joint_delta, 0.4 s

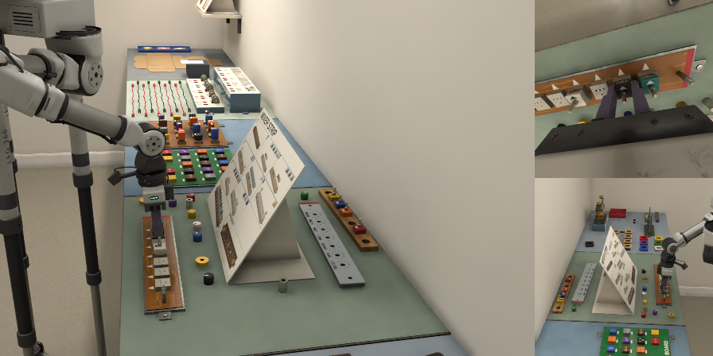R joints 90 105 -116 140 -102 58 -160, 516 -127 34, 6 3 -100, -50 87 0, 26. Torso joints 671. Base. Camera 1088 -1189 670, -26 89 -39, 95 30 4

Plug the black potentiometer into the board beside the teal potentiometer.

R500500500500499500500515 B500500500
